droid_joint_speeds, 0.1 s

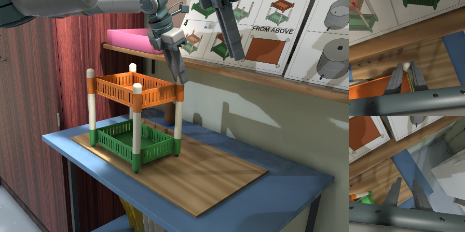R joints 115 60 -103 123 -96 99 -69, 548 -396 1164, 24 -30 -92, -78 -63 0, 31. L joints 85 0 -86 84 62 -83 65, 673 -167 1046, 40 -15 -90, -34 -94 0, 24. Torso joints 781. Base. Camera -187 -693 1275, 80 50 -34, 55 -84 4

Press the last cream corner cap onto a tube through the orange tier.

[0.00, 0.00, 0.00, 0.00, 0.00, 0.00, 0.00, 0.76, 0.00, 0.00, 0.00, 0.00, 0.00, 0.00, 0.00, 0.70, 0.000, 0.000, 0.000, 0.00]
